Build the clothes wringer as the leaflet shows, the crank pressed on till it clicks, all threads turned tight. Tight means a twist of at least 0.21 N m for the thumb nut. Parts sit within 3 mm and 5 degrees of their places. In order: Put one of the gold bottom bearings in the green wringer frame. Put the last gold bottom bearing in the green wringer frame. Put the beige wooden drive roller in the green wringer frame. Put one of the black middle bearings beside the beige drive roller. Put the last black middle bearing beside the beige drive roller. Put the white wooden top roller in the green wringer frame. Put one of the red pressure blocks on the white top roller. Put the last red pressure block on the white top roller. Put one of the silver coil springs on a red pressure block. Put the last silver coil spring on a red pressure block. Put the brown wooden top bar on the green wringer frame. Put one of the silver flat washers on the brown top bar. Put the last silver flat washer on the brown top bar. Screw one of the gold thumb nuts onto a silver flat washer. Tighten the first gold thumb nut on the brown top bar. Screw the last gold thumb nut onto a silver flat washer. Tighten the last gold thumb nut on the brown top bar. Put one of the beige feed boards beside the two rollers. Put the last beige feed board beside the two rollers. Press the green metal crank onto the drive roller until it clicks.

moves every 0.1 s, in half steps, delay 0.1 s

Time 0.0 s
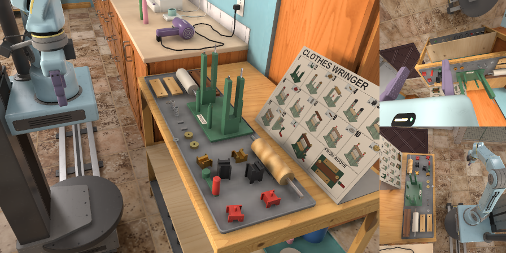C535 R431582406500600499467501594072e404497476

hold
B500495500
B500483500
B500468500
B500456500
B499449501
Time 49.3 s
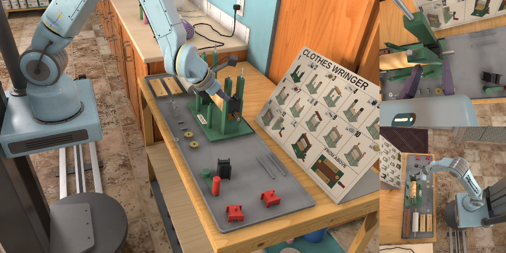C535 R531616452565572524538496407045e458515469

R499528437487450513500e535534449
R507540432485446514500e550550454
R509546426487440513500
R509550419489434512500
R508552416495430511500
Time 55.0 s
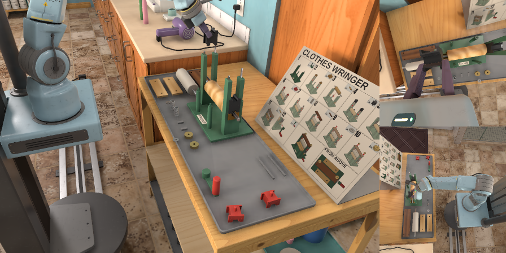C535 R520585503555581519532500405033e423500492

R501532498498502499500
R499538497
R498536499
R500530500
R501536503
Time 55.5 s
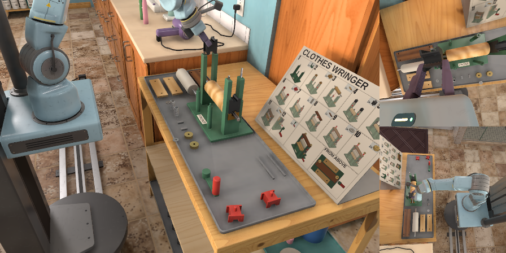C535 R520594503556581517531498405033e428501492

R500546500
R500546500e534510482
R500538500e531510487
R500536500
R498540499
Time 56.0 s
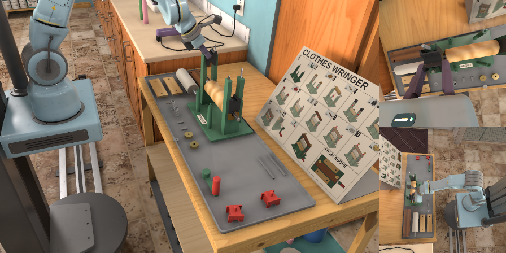C535 R520605503556581517532498405033e436504488

R497554501
R500560500500500500500
R500556500
R501542498
R500526500
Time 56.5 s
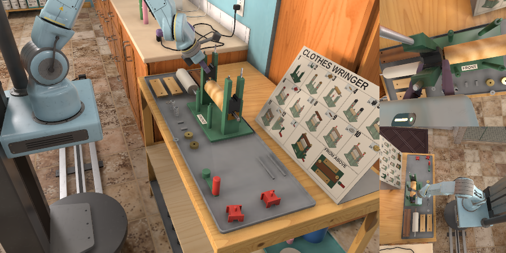C535 R520619503555582517532499405033e444511500

R500514500
hold
hold
hold
R500500500500500500510
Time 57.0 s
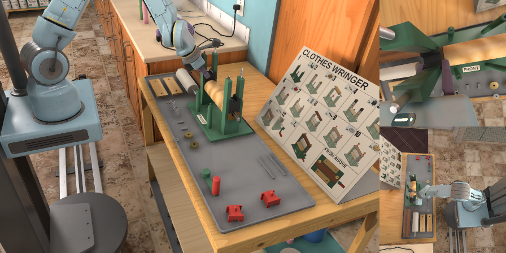C535 R520623503555582517532498405033e446514504

R500500500500500500509
hold
hold
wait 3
R499498497
R492486494
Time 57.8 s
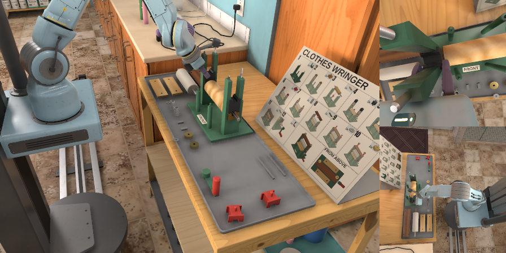C535 R520623503555582517532498405042e446514504

R470456491499498502500
R455440491498496503520
R464460500496492502500
R479486513495488504500
R485496519493488507500
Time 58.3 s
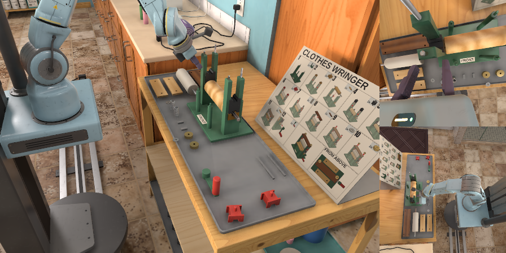C535 R512613502553583518536497407056e437506495

R484494513493488507500
R487494515495488504500e498492467
R488494518495488504500
R485494514495488504500
R482496519493486507500e484498523
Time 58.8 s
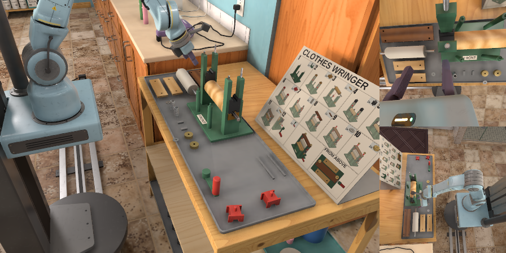C535 R509611506547586518547493412062e435503488

R478500529489480509500
R476504535487474513500
R475504536487472513500
R476504535487472513500
R483518546484460516500
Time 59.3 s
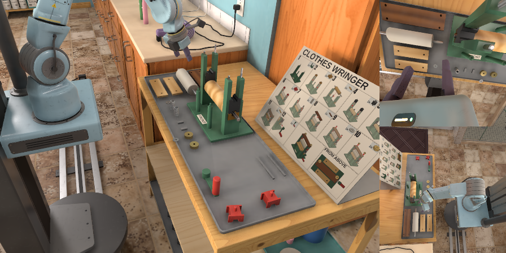C535 R502612516533593518568490427062e430505500

R492538562480444523500
R504556568485434526500
R514566568494430527500
R522568563500432529500
R521570565503430528500
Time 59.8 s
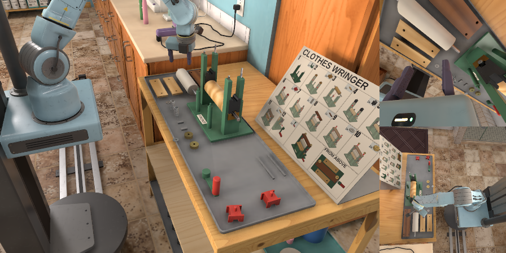C535 R503624531504598517596501473062e442515510

R519568564504432527500
R518564558504436527500
R516548545503452521500
R510532528503468514500
R504516515503484507500
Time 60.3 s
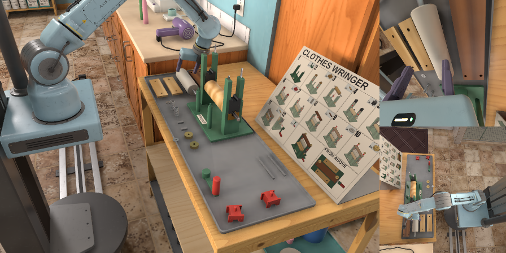C535 R508640546472595512593524527062e463537517

R501506506502494501500
hold
hold
R500512500
R498526499
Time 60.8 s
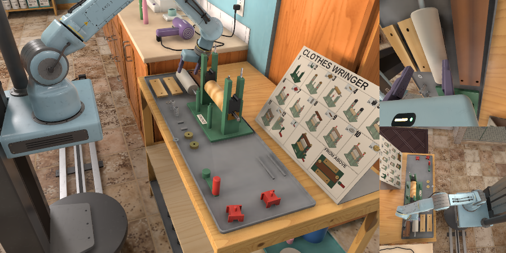C535 R508642547470595511591525532062e466541517

R497536498
R497540498
R498536499
R498530499
R498518499
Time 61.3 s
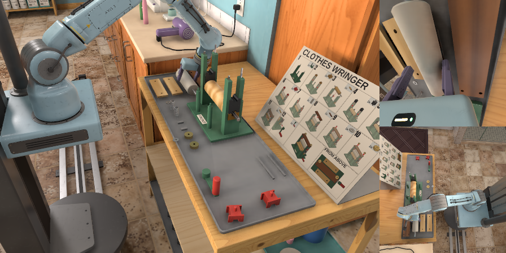C535 R508651547470595511591525532062e468546519

R498510499500500500479
hold
hold
R500500500
R500500500
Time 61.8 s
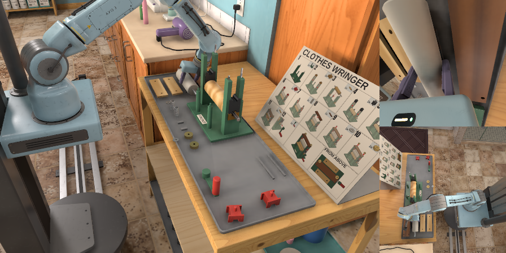C535 R507653547470595511591525532049e469547519

hold
hold
R500488500
R500472500
R498444499
R499422494501500498500
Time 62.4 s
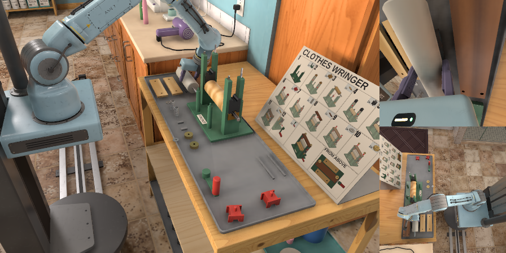C535 R507649547471595511592525532049e468546519

R497406486502500494500
R493398478503500492500
R491392474504500491500
R490392472505500489500
R490392472503500488500
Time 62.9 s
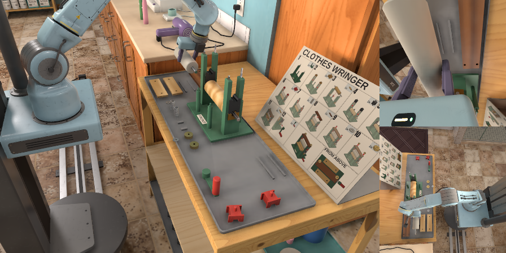C535 R506623542478596514593517532049e457527512

R490390472503500488500
R489392473505500489500
R493394471505500489500
R496400466505502489500
R501412460503500488500
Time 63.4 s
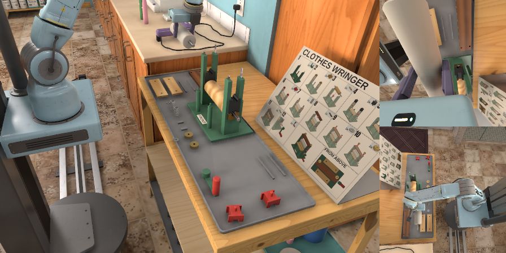C535 R503594534489598518594504533049e441510500

R512432443503500488500
R523454426505500489500
R536478411505500489500
R543492401503500488500
R546500401503500488500
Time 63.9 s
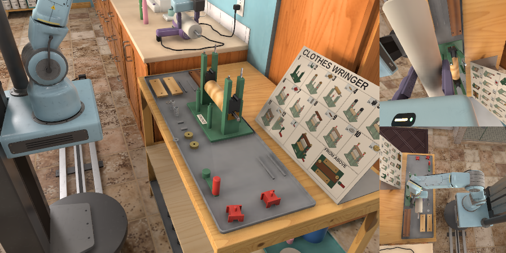C535 R510581512502597522594491533049e434503487

R549502403503500488500
R556510410503502488500
R564520423505502489500
R572532440505500489500
R576538452503500488500
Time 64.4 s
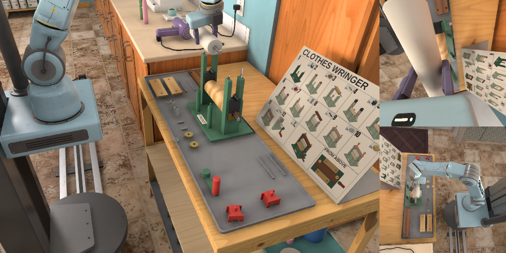C535 R524585491512596526593480532049e441505481

R561532471502500489500
R538520483
R517506492
hold
R499498502
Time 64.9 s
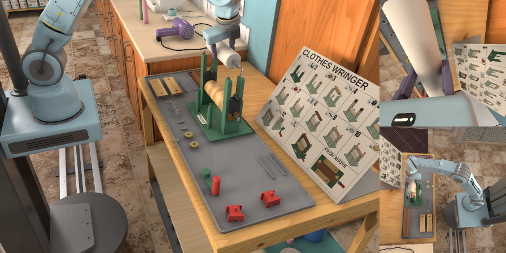C535 R536591484518595527591474532049e452511478

hold
R499500502
R499506502
R500514500
R500528500
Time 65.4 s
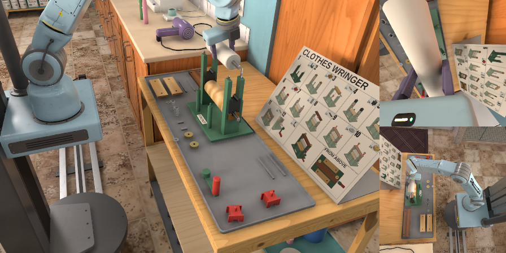C535 R536593485518595527591474532049e452512478

R498542499503500499500
R498554499
R498558499
R499554502
R500546500
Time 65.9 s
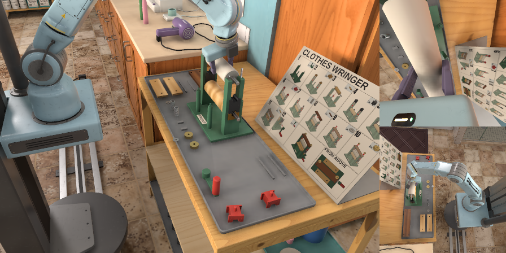C535 R536606485518594528591473531049e457515478

R498540499
R498534499
R498530499
R500526500
R500520500
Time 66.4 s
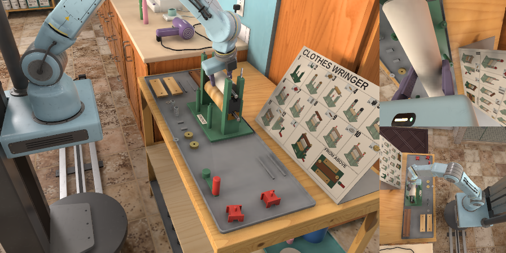C535 R536616484518594528591473531049e461519477

R497514501
R498508499
R500504500
hold
hold
